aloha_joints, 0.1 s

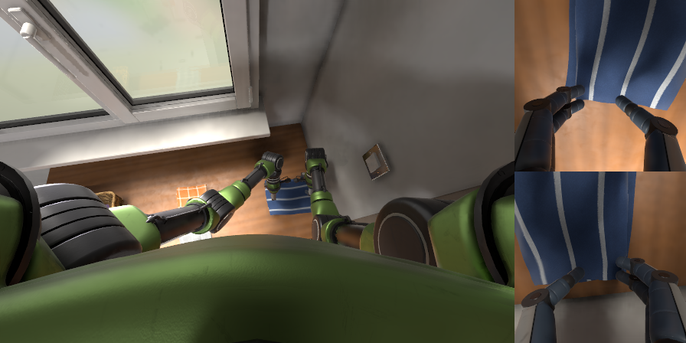R joints 4 1 72 -8 -110 -13, 386 -255 49, 4 1 -100, 99 15 4, 44, tips 0 -31 145, 12 30 146, -12 30 147. L joints -40 16 53 27 -96 45, 364 -74 48, 4 1 -100, -99 -15 -4, 44, tips 0 31 145, 12 -30 147, -12 -30 147. Torso joints 790. Base. Head 0 69. Camera 90 -2 1019, 36 0 -93, 0 -100 0
[-0.696, 0.276, 0.932, 0.473, -1.670, 0.780, 0.35, 0.000, 0.031, 0.145, 0.012, -0.030, 0.147, -0.012, -0.030, 0.147, 0.068, 0.024, 1.265, -0.138, -1.929, -0.226, 0.35, 0.000, -0.031, 0.145, 0.012, 0.030, 0.146, -0.012, 0.030, 0.147, 0.790, 0.000, 0.000, 0.000, -0.001, 1.200]

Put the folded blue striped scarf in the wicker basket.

[-0.699, 0.300, 0.891, 0.480, -1.654, 0.782, 0.35, 0.000, 0.031, 0.145, 0.012, -0.030, 0.147, -0.012, -0.030, 0.147, 0.076, 0.039, 1.238, -0.150, -1.919, -0.234, 0.35, 0.000, -0.031, 0.145, 0.012, 0.030, 0.146, -0.012, 0.030, 0.147, 0.790, 0.000, 0.000, 0.000, -0.001, 1.199]
